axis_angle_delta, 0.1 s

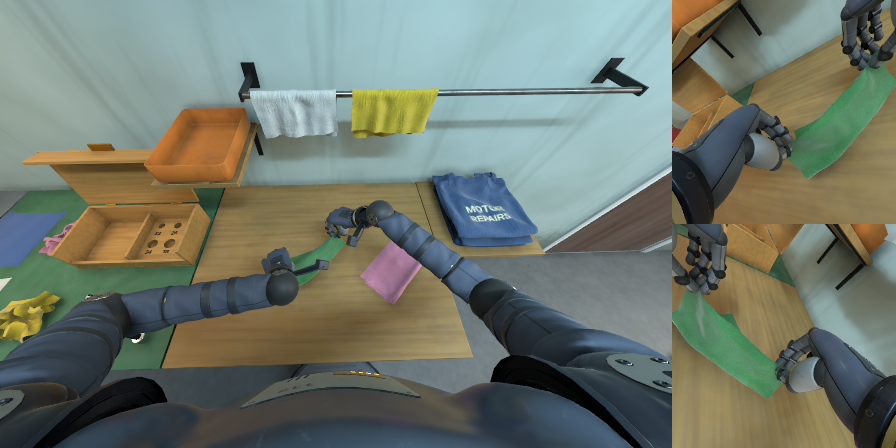R 538 -22 908, 4 12 -99, 60 79 12, 0, tips 17 43 122, 21 58 125, 5 58 125, -13 54 122, -28 56 110. L 421 130 907, 13 1 -99, -92 -38 -12, 0, tips 16 -43 122, 21 -57 125, 4 -57 124, -13 -54 122, -28 -56 109. Base. Head -3 54. Camera 123 -4 1554, 58 -3 -81, -5 -100 0

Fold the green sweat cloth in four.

right position: 0.6 0.5 -0.6; thumb: 0.0 0.8 -0.3; index: -0.1 -0.7 -0.2; middle: -0.1 -0.3 -0.1; ring: 0.0 0.1 0.0; little: 0.0 0.0 0.0
left position: 0.5 0.4 -0.8; rotation: 0.05 1.00 0.00 0.5; thumb: 0.0 -0.6 -0.2; index: -0.1 0.7 -0.2; middle: 0.0 0.1 -0.1; ring: 0.0 0.0 0.0; little: 0.0 0.0 0.0
base: 0.0 0.0 0.0
head: 0.1 0.0
